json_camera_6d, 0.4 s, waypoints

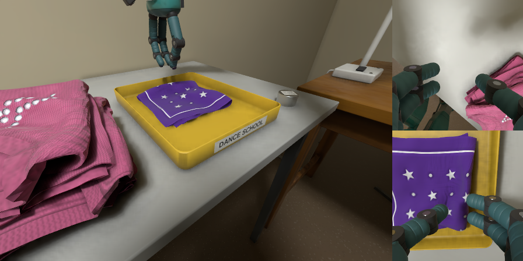R -65 -167 390, 1 83 55, -61 -44 66, 20, tips 0 -19 145, 12 18 146, -12 18 146. L -358 -26 -21, -6 78 62, 13 -61 78, 40, tips 0 29 146, 12 -28 147, -12 -28 147. Base. Head -37 34. Camera 174, 0 -82 -57
{"right": {"position": [-0.065, -0.167, 0.390], "rotation": [-0.793, 0.341, -0.505, -0.609, -0.437, 0.662], "gripper": 0.020, "thumb": [0.000, -0.019, 0.145], "index": [0.012, 0.018, 0.146], "middle": [-0.012, 0.018, 0.146]}, "left": {"position": [-0.358, -0.026, -0.021], "rotation": [-0.990, -0.124, 0.061, 0.126, -0.615, 0.779], "gripper": 0.040, "thumb": [0.000, 0.029, 0.146], "index": [0.012, -0.028, 0.147], "middle": [-0.012, -0.028, 0.147]}, "base": [0.000, 0.000, 0.000], "head": [-0.648, 0.601]}

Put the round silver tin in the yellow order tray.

{"right": {"position": [-0.059, -0.170, 0.394], "rotation": [-0.793, 0.341, -0.505, -0.609, -0.436, 0.662], "gripper": 0.020, "thumb": [0.000, -0.019, 0.145], "index": [0.012, 0.019, 0.146], "middle": [-0.012, 0.018, 0.146]}, "left": {"position": [-0.357, -0.026, -0.021], "rotation": [-0.990, -0.125, 0.061, 0.126, -0.615, 0.778], "gripper": 0.040, "thumb": [0.000, 0.029, 0.146], "index": [0.012, -0.027, 0.147], "middle": [-0.012, -0.028, 0.147]}, "base": [0.000, 0.006, 0.000], "head": [-0.648, 0.601]}
